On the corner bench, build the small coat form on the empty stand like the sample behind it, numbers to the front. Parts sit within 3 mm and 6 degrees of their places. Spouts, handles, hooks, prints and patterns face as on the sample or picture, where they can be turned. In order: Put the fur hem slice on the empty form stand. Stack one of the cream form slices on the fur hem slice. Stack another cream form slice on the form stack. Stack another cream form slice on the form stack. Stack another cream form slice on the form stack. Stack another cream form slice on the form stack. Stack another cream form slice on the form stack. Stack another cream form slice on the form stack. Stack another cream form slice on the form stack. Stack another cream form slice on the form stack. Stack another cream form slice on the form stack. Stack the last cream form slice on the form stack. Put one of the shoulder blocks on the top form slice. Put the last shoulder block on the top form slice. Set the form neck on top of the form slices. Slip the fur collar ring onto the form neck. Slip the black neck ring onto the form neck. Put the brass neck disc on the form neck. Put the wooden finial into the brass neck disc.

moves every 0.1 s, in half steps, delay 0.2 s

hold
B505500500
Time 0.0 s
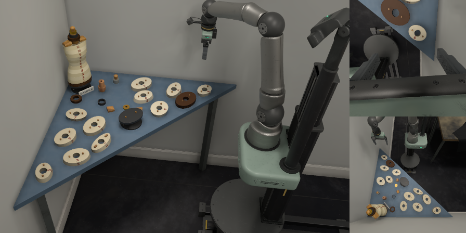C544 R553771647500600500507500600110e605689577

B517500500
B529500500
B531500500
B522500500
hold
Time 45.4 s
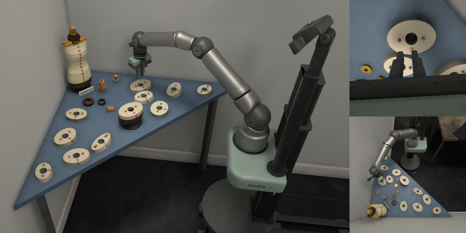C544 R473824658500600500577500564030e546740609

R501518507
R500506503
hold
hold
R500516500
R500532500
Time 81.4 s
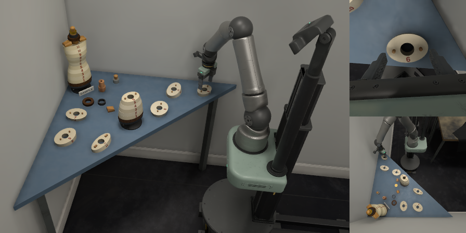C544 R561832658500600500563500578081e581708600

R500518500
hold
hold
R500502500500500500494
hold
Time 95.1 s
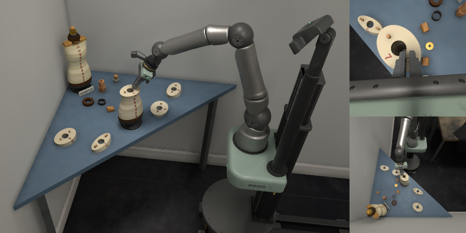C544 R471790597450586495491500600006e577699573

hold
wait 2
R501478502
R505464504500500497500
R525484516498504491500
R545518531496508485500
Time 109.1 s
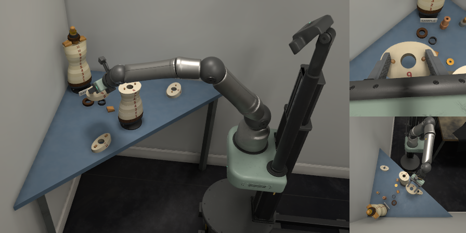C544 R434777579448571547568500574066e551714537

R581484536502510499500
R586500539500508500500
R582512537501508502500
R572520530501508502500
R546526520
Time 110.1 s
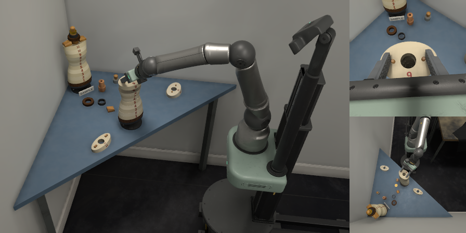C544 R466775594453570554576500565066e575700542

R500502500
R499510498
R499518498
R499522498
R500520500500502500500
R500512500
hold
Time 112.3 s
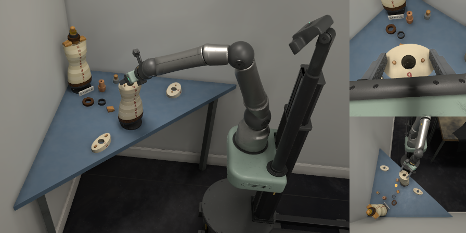C544 R466775594454571554576500565081e575700542

R557482570491490482500
R561496572488490481500
R556512568488488481500
R553532565490488480500
R550548557490488480500
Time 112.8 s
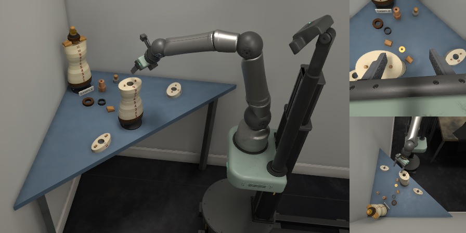C544 R479770609462581545571494571081e583696553

R547564554490488480500
R545574551488488481500
R542578551488488481500
R543578552488486481500
R545580551486486483500
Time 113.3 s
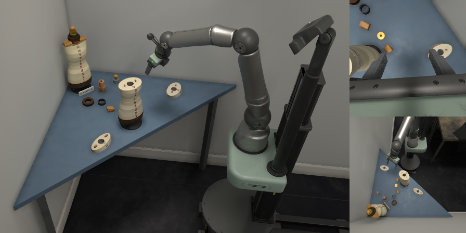C544 R493784625473591532560490579081e579697560

R547578550488486484500
R544576550488486484500
R544578550485486484500
R545578551485486484500
R544574550486488485500
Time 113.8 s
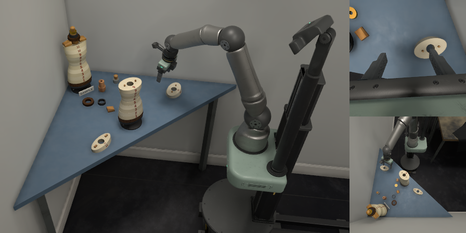C544 R505806640485597518548491587081e568703573

R541570546487488487500
R538564542489488489500
R527548532491492492500
R519532521494494495500
R510516510
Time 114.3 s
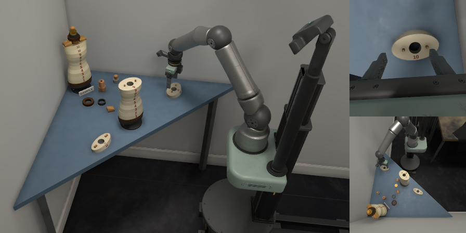C544 R517826653497600503536498593081e559714590

R504504505499500498500
hold
R500500500
R500504500
R500516500
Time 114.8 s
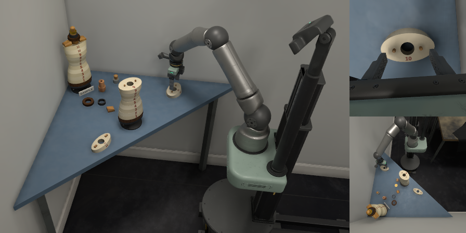C544 R519831656500600500533500594081e558718595

R500530500
R500536500
R498532501
R500518500
R500506500
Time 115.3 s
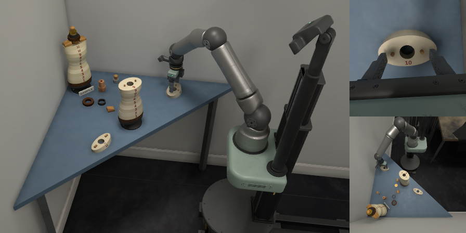C544 R520836656500600500534500594081e556720597

hold
hold
R500502500500500500494
hold
R500502500500500500494
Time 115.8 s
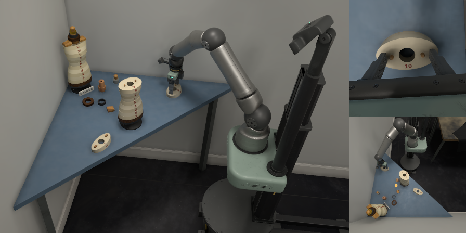C544 R519839656500600500534500594081e555721597

hold
R500502500500500500494
hold
R500504500500500500494
hold
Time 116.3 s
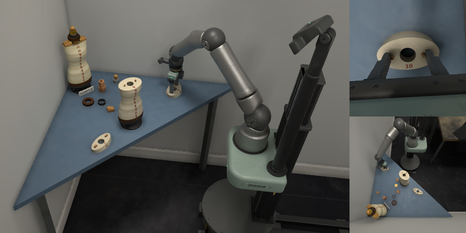C544 R519839656500600500534500594066e555721597

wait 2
R499482498
R495460494
R484440479500506500500
R472432464500510500500
R463424455500512500500
R459418451500514500500e507472444
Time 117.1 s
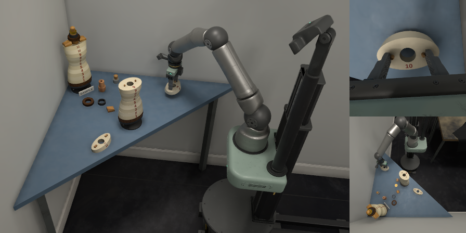C544 R517829653500600500536500593066e557717593

R458416449500514500500
R457418448500514500500
R458418449499514498500
R459418451499514498500
R459418451500514500500
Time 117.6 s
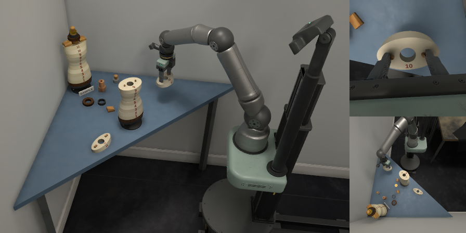C544 R505806639500600501548500588066e560709579

R458418449500512500500
R458418449500512500500
R458418449498514501500
R457420448498514501500
R455426446500514500500
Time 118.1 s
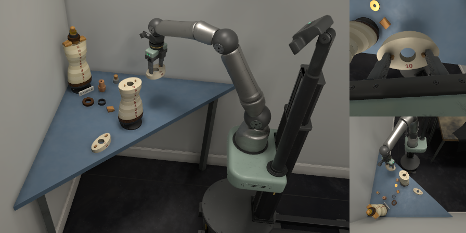C544 R494783625500600501559499581066e563706571

R452440441500514500500
R448458437500514500500
R443478430500514500500
R439496425500512500500
R439508428500512500500
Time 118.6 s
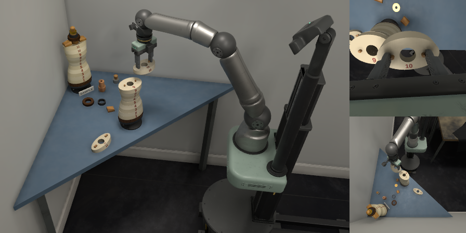C544 R481767608500600501570500572066e561706565

R448514437498512501500
R465522459
R484526482500502500500
R496518495
hold
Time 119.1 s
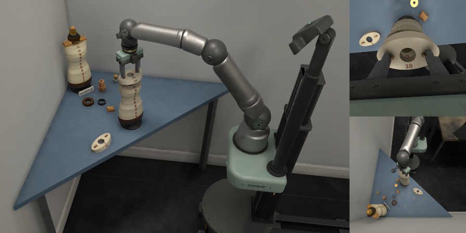C544 R468770593500600500576500565066e552711560

hold
hold
R500510500
R499520498
R499522498
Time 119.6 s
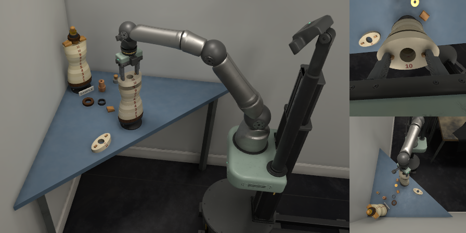C544 R467772592500600500576500565066e552712560

R500520500
R500512500
hold
hold
R500500500
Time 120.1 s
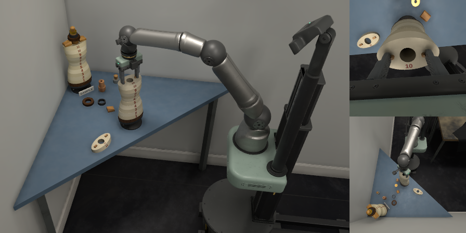C544 R467777592500600500576500565066e551712559

R500500500500500500515
hold
hold
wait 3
R500480500
R499460496
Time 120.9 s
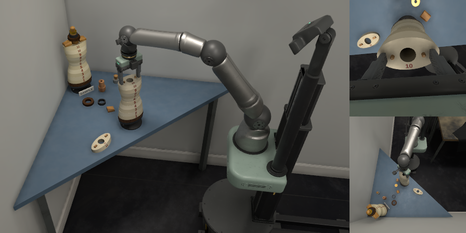C544 R467777592500600500576500565081e551712559

R499462473500498500500
R497474447500494500500
R494480421500492500500
R493488407500490500507
R490500409500490500500
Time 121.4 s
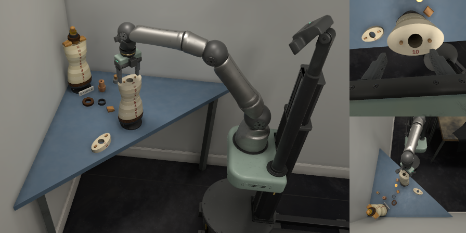C544 R467769584500600500574500567081e553711558

R484516421500490500510
R476538437499490498500
R470556455499490498511
R463574473500490500500
R461586482498488501500
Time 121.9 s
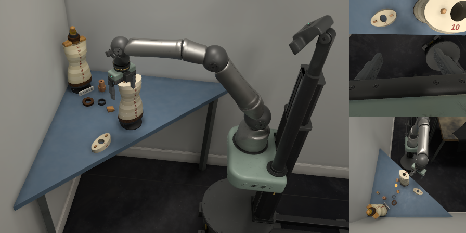C544 R462773562500600500567500574109e552711550

R459592486498488501500e456540489
R459594489500490500500
R456596486501490502500
R457594488501490502500
R459594489500490500500
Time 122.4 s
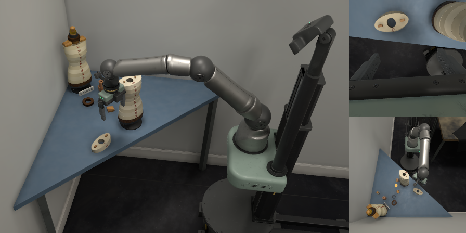C544 R451798558501600500559500581109e540722547

R457592490498490501500
R461588489498490501500
R466578489501492502500
R473562491501494502500
R481542495
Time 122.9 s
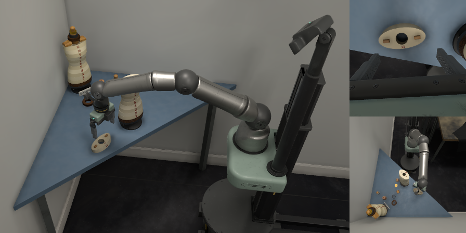C544 R440823555500600500551500586109e528739547

R490520497498498501500
R497506500500498500500
hold
hold
R500516500
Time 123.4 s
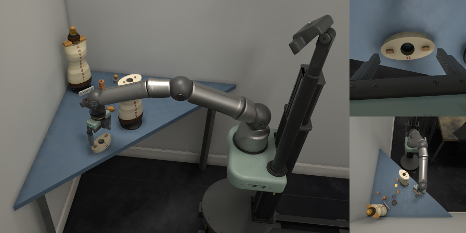C544 R436831554500600500549500587109e523748547

R500532500
R500538500
R501530502
R501518502
R500506500
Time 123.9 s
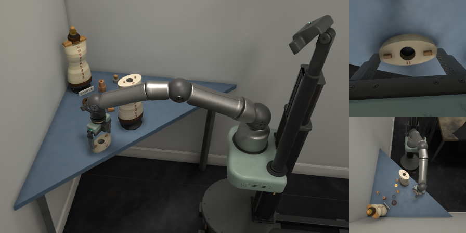C544 R436837554500600500549500587109e522750547

hold
hold
R500502500500500500494
hold
R500502500500500500494
hold
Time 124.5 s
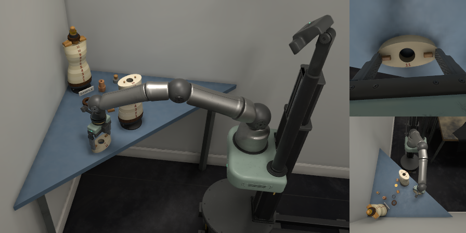C544 R436839554500600500549500587103e522751547

R500502500500500500494
hold
R500502500500500500494
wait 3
R500482500
R500458500500502500500
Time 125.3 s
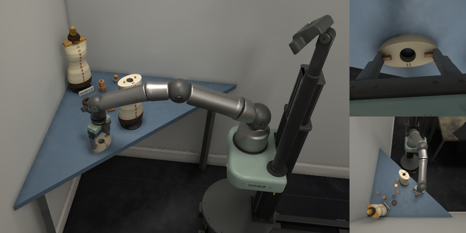C544 R436839554500600500549500587094e522751547

R502430503500504500500
R505416506500506500500
R506404508500508500500
R506396508500510500500
R506394508500510500500
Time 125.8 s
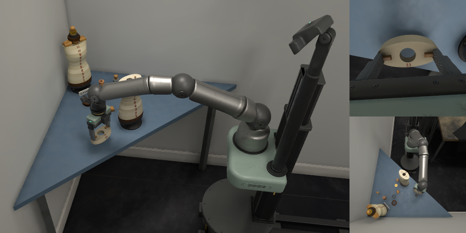C544 R437822555500600500552500585094e525744548

R509396508499508498500
R507394509499508498500
R506394508500510500500
R506396508502510499500
R510400513502508499500
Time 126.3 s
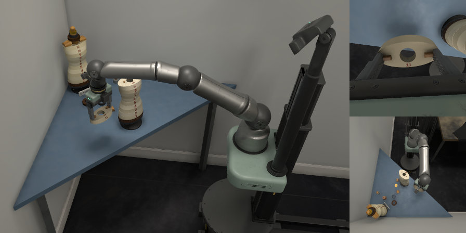C544 R439793557500600500559500581094e529736550

R518414519500510500500
R527426525500510500500
R531438537500508500500
R532450548500508500500
R543466558500510500500
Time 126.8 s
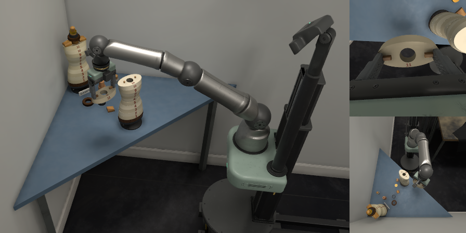C544 R444768562500600501566500575094e530734554

R552482566500510500500
R562494576500510500500
R563504580500510500500
R559506576500508500500
R552508566502506499500e536470507
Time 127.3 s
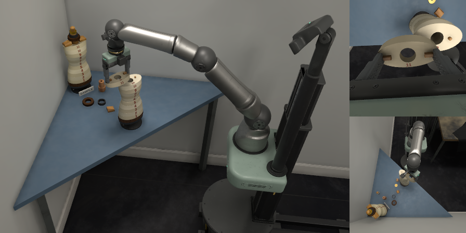C544 R458762580499600500573500568094e543719558

R535518541502504499500
R514526517
R504518505
hold
hold
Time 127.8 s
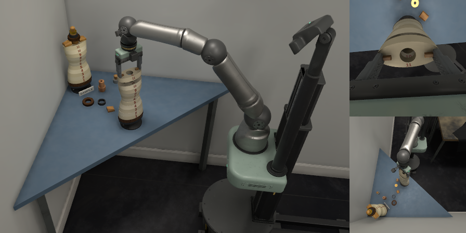C544 R467767593500600501576500565094e552712560

hold
R500508500
R499518498
R499524498
R499522498
R500512500
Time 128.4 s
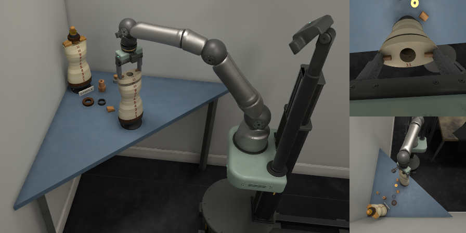C544 R467769592500600501576500565094e552711560

hold
hold
R500500500
R500500500500502500515
hold
hold
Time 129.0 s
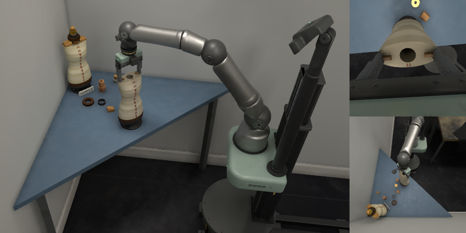C544 R467772592500600501576500565094e552712560

hold
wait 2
R500480500
R500462503498496501500
R494468515498484507500
R485486527497472512500
